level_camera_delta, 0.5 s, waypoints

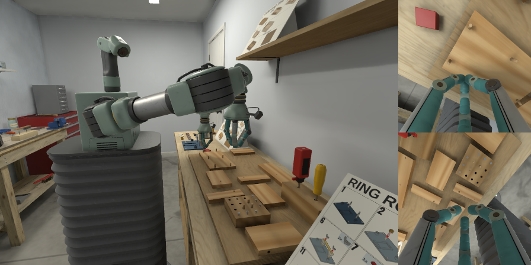R 137 202 697, 0 100 0, -98 0 -19, 16, tips 0 -16 147, 14 8 146, -14 8 146. L 36 362 1194, 1 100 -1, 97 -1 -25, 0, tips 0 8 146, 6 -3 147, -6 -3 147. Base. Camera 462, 0 22 97, 100 1 0

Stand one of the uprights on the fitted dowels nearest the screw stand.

R522533505500500500556t500469500i526516501m474515501 L500500500t500496499i496503497m504503497 B500500500
